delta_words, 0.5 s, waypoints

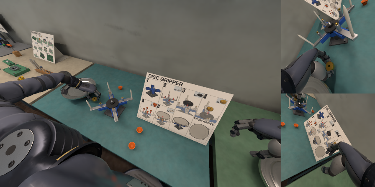R 337 338 105, 0 100 0, -26 0 96, 46, tips 15 16 124, 24 77 126, 6 77 125, -10 40 66, -22 39 59. L -338 540 470, 0 100 0, -99 0 -17, 29, tips 15 -25 124, 24 -69 125, 6 -68 126, -10 -42 57, -22 -42 52. Base. Head 30 46. Camera 584, 0 72 69, 100 0 0

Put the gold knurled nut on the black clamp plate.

R right 0 close 1t500500500i500500500m500500500r500500500l500500500 L up 11 tipaway 0 close 15t501487497i499506499m500507498r499499499l500500500 B500500500 E499500
